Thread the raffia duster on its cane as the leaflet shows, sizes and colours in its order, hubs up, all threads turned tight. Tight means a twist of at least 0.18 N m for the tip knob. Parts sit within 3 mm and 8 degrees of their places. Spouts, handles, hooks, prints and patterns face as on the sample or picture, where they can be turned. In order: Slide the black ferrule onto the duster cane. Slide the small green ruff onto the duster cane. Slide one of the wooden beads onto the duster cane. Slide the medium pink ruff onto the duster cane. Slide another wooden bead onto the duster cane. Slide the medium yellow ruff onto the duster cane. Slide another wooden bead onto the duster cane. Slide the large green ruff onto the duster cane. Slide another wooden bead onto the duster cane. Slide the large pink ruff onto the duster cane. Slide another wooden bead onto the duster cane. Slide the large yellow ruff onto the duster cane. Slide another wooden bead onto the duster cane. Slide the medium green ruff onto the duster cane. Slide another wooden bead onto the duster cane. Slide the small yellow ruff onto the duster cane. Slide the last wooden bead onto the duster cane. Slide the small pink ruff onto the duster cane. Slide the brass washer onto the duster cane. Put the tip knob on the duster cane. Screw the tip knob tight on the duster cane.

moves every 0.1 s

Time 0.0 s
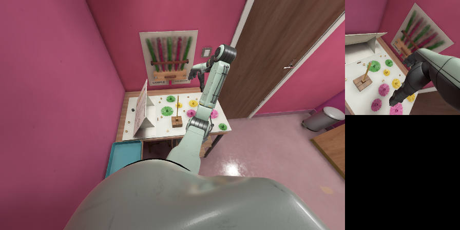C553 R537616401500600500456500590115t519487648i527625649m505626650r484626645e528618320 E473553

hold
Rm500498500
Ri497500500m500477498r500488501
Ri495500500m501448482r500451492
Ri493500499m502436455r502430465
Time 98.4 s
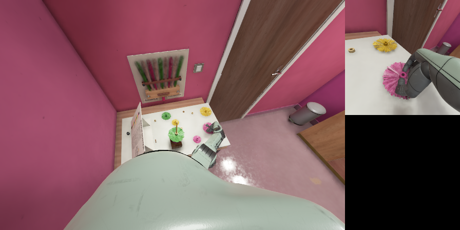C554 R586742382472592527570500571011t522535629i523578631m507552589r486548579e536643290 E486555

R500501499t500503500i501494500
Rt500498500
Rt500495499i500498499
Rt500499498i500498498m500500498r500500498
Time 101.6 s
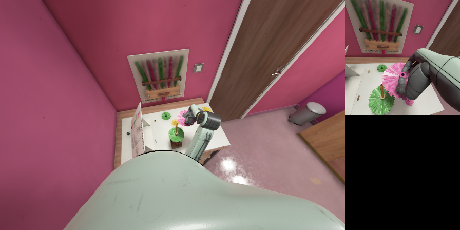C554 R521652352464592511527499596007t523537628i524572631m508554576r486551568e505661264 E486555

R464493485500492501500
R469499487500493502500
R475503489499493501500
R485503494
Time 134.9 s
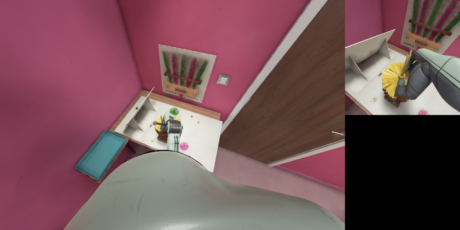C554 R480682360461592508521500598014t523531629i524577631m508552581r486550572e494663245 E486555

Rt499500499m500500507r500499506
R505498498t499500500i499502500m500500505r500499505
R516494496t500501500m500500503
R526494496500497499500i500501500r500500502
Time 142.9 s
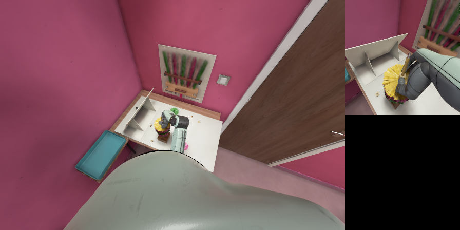C554 R479679360458591498495500600008t523536629i525573631m508553579r486551570e495663254 E486555

Rt500495501i499505500
Rt500494500i499509499m500499504r500499504
Rt500497500i498509500m500500507r500499506
Rt499501500i498506500m500500507r500499506
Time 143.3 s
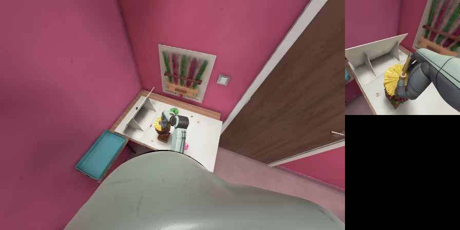C554 R479679360458591498495500600017t523530629i524581630m508552583r486550574e495663254 E486555

Ri499500500m500500505r500499505
Rt500502500i500498500m500500503
hold
R506498501t500498499i500502500m500500501r500500501
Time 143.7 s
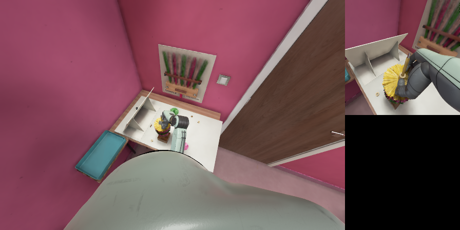C554 R479679360458591498495500600015t522532629i523581630m508552589r486549579e495663254 E486555

R518494502
R525493511500501501500
R527495526500503500500
R523499540499504499500
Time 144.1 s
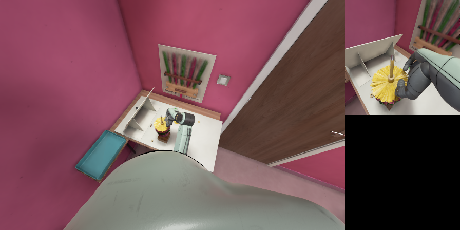C554 R489677366458591499497500600018t522530628i523583630m508552589r486549579e498662261 E486555

R516503548500504499500
R511508549500505499500
R509513547500506499500
R508520544501507499500
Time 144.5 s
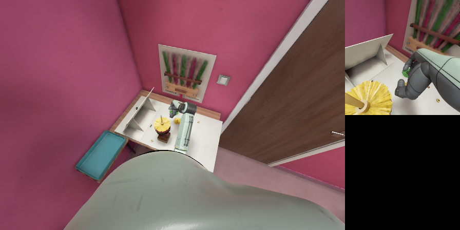C554 R495680387458591500504501600018t522530628i523583630m508552589r486549579e502658277 E486555

R508528541501507498500
R507532540501508498500
R505533539501508499500
R505533538501508499500
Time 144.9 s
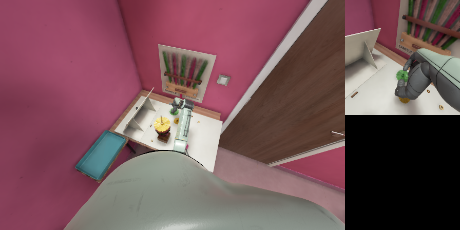C554 R499692403460591504513501599018t522530628i523583630m508552589r486549579e504653289 E486555

R505531537501508498500
R504528535502508498500
R503524530502507499500
R503522526501506499500
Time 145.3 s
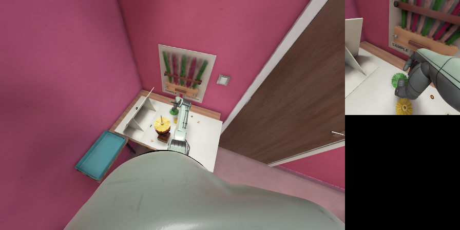C554 R501706421461592509524501597018t522530628i523583630m508552589r486549579e505646301 E486555

R503520525501505499500
R502517522501504499500
R501513516501504499500
R500507508
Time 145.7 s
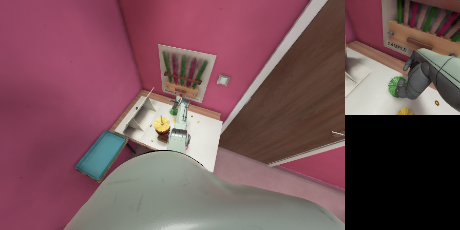C554 R503713430462592511530501596018t522530628i523583630m508552589r486549579e505637312 E486555

hold
hold
hold
R500502500
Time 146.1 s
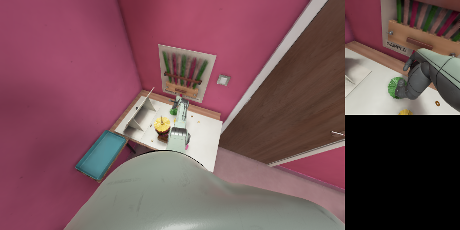C554 R503714431463592512531500595018t522530628i523583630m508552589r486549579e505637313 E486555

R500507500e500506501
R500514500e500514500
R500521500e500518501
R500525500e500517504
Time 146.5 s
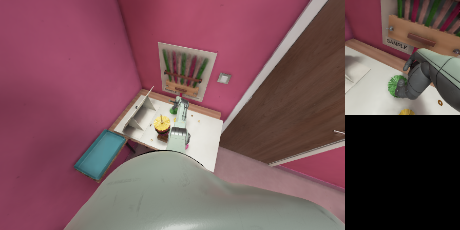C554 R503715431463592512531500595018t522530628i523583630m508552589r486549579e505638313 E486555

R500522500e500517502
R500517500e500519500
R500517500e500519500
R500518500e500519500
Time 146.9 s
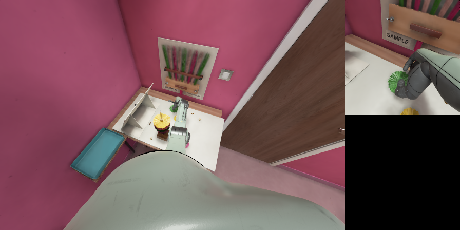C554 R503716431463592512531500595018t522530628i523583630m508552589r486549579e505636314 E486555

R500518500e500519500
R500518500e500519500
R500516500e500520499
R500509500e499519497
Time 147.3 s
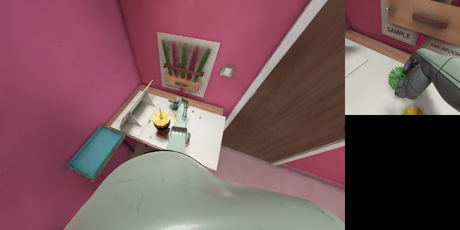C554 R503715431463592512531500595018t522530628i523583630m508552589r486549579e505636313 E486555

Re500510498
hold
hold
hold
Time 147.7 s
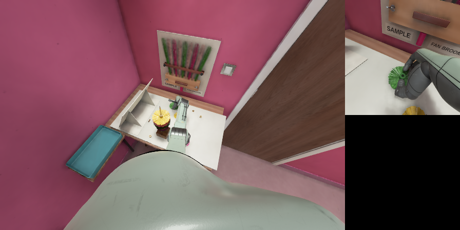C554 R503714431463592512531500595018t522530628i523583630m508552589r486549579e505637313 E486555

hold
R501505503
R503510506t500501500i500498500
R502512505t500505500i500495500
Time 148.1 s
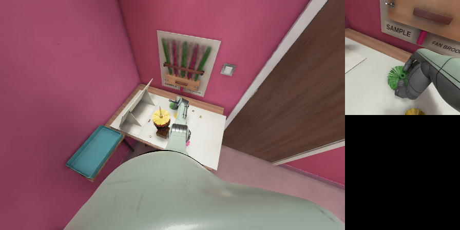C554 R503716432463592512531500595018t522530628i523583630m508552589r486549579e506634316 E486555

R501511502t500508500i501492500
R500506500t500509500i500495500
Ri501495500
Rt500497500i500496500
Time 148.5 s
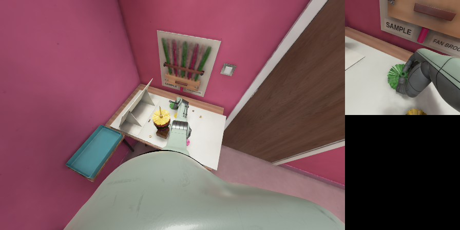C554 R504719433463592512531500595006t522539629i523576631m508552589r486549579e507631319 E486555

Rt500494499i500498499
Rt500498499i500497498m500500497r500500497
Rt500499500i500500499m500500496
Rt500502500i500498500r500500496
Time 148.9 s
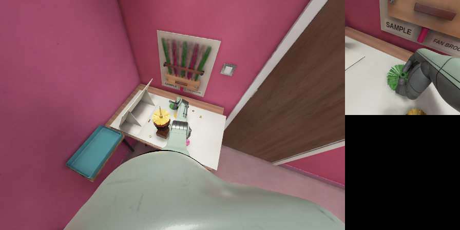C554 R504719433463592512531500595009t522535628i524573629m508552586r486549577e507631319 E486555

R500495500m500500496r500500497e500495500
R500487500m500500496r500500497e500487500
R500479500t500502500i500497500r500501497e500481499
R500475499e499481497
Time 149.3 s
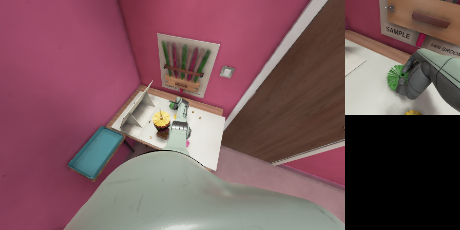C554 R504719433463592512531500595007t522536628i524573630m508552582r486549573e507631319 E486555

R500474499e499482496
R500476500t500503499i500497498e500481499
R500480500e500478502
R500487500e501474506
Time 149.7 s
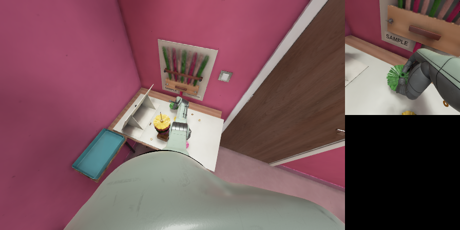C554 R504718433463592512531500595006t522537628i524572630m508552582r486550572e506633318 E486555

R500495500
R500499500
hold
hold
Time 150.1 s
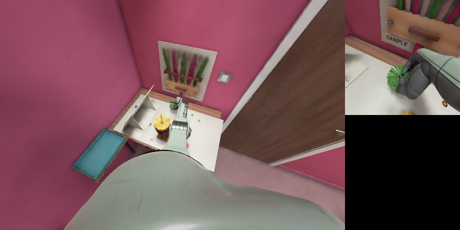C554 R504719433463592512531500595006t522537628i524572630m508552582r486550572e507631319 E486555

hold
R498495496
R497489492
R497488489i501496499m500501499
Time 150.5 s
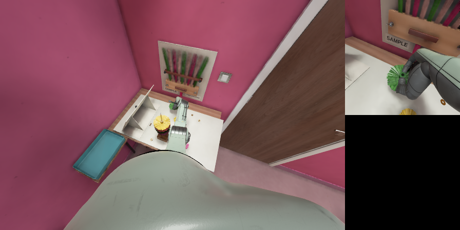C554 R503716430463592513531500595006t522537628i524572630m508552581r486550572e505636314 E486555

R496485489t501503499m500501498r500501499
R495482486t501504499i501495498m500501497r500501497
R494480484i501494497m500500497
R494479482499501500500t501506498m500500497r500501497
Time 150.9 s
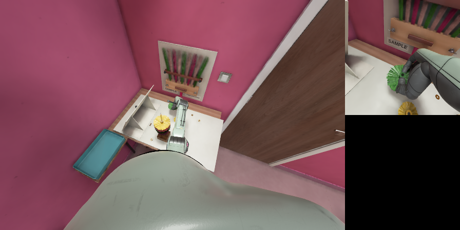C554 R501709425463592513531499595007t522537629i524572631m508554578r486551570e503645303 E486555

R493475480
R492470477
R491467474i501494497m500501499r500500499
R491464472
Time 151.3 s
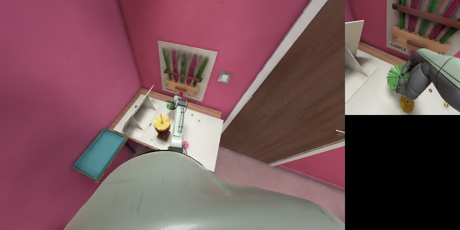C554 R498696415464592513533499594007t522537628i524572631m508554576r486552568e501652292 E486555

R490462470
R490461469
R490461470
R490460470
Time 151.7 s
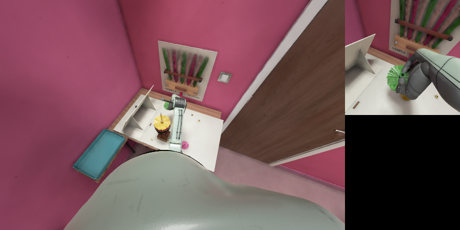C554 R493677400464592513533499594007t523537628i524572630m508554576r486551567e499656283 E486555

R491460470
R491460470
R491460470499498501500
R491460470
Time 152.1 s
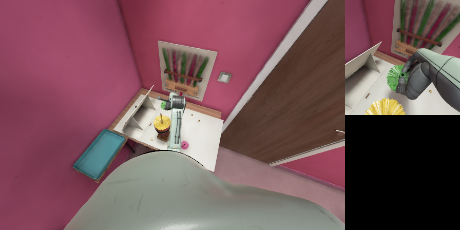C554 R489659386463592513532499595007t523537628i524572630m508554576r486551567e497658279 E486555

R491461469
R490466468499498500500
R488473467
R486483465
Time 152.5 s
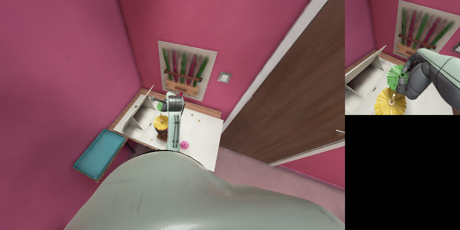C554 R484645371463592513531499595007t523537628i524572630m508554576r486551567e496658277 E486555

R486492466499498500500
R488499473
R492503481
R496503492499499501500t500504499
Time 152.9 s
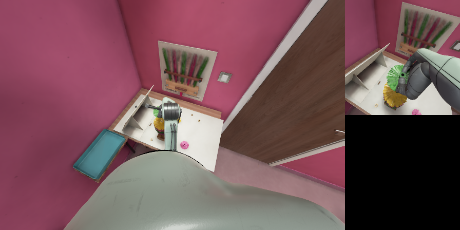C554 R480645360463592512530499595007t523537628i524572630m508554576r486551567e495661270 E486555

R499501499t500502499i500496498
Ri500497499m500499502r500500502
Rm500499503r500499503
R500502500m500499503
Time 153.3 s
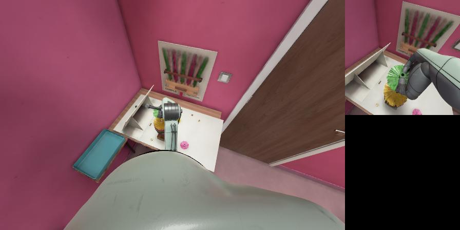C554 R480645360463592512529500596007t522537629i524572631m508554578r486551569e495661269 E486555

R500507500m500499502r500499502
R500512501
R500514501
R500517500
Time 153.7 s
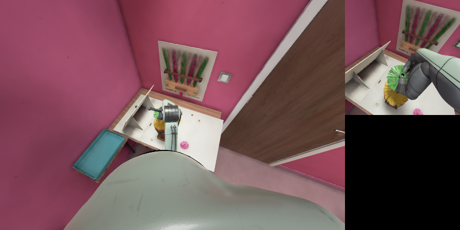C554 R480650360463592511529500596006t522537628i524572631m508553580r486550571e495661265 E486555

R500524500
R500530499
R500533499i501496498m500500501
R500531500t500501500i500497499
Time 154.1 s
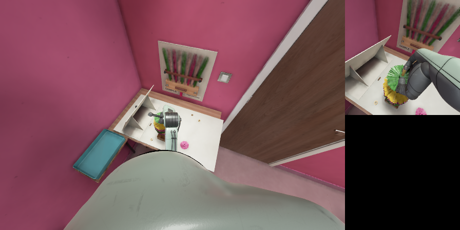C554 R480664360463592511529500596006t522537628i524572631m508553580r486550571e494663255 E486555

R500522500t500501500i500499500m500500499
R500512500t500499500i500501500m500500499
R500505500
Rt500499499i500501499
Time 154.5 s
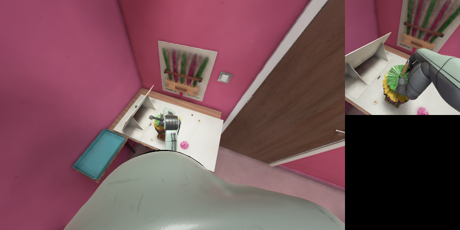C554 R480668360463592511529500596008t522536629i524573631m508553579r486550571e494663251 E486555

Rt500498500i500501500
Rt500495501i499505500
Rt500494500i499507500m500500504r500499504
Rt500497500m500500507r500499506
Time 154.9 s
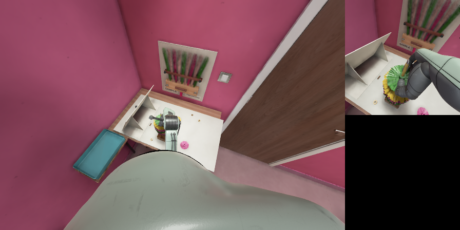C554 R480668360463592511529500596016t522530629i523579631m508552582r486549573e494663251 E486555

Rm500500507r500499506
Ri500502500m499500506r500499504
R501500500t500498500i500504500r500499503
R510496497m500500502
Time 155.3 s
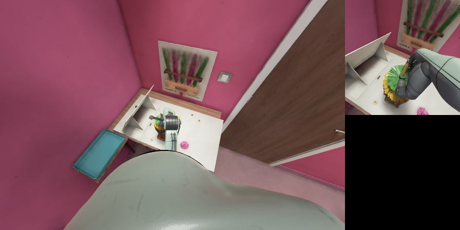C554 R480668360463592511529500596019t522529629i523583631m508552589r486548579e494663251 E486555

R520492492500501500500t500497500
R515489484500507500500t499500500i500500499
R502489477500513499500t500502500i500499500
R489492474499516499500
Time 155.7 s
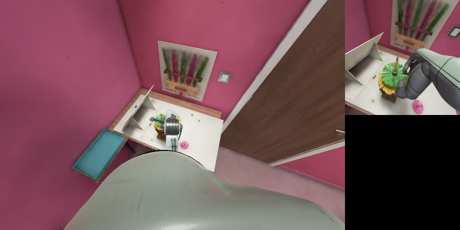C554 R484664352465592517542500591019t522529629i523583630m508552589r486548579e494663246 E486555

R481494475499517500500i500499500
R479496478500516500500
R482499480499515499500
R484501481499516500500
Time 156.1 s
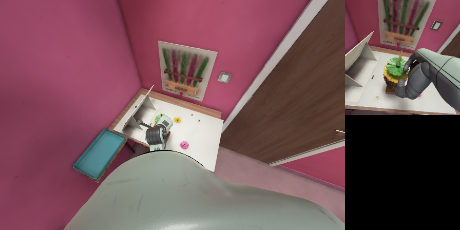C554 R477662344470593523561500579018t522530629i523583630m508552589r486548579e496663238 E486555

R484504481499517500500
R485509481499517500500
R487514482499517500500
R491521484499517500500
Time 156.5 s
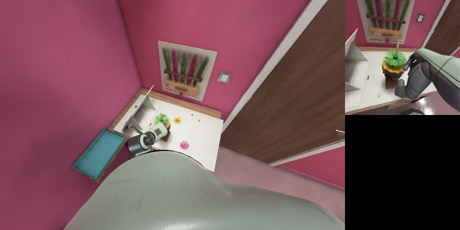C554 R471667335478592531582500557018t522530629i523583630m508552589r486548579e500663236 E486555

R496529487499518500500
R500538490498518500500
R504545495498516500500
R506550499499516500500
